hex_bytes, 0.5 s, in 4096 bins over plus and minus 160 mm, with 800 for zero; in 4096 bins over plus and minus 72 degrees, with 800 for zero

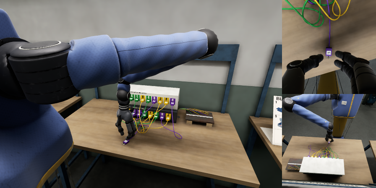R -107 601 805, -1 100 -4, 78 -2 -63, 33, tips 0 -28 176, 15 28 179, -15 27 178. Base. Camera 667, -1 38 92, 100 2 0

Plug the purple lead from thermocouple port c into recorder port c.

8368009E3800800800CAE80081C8018007DE7F98007DF7F8800800800
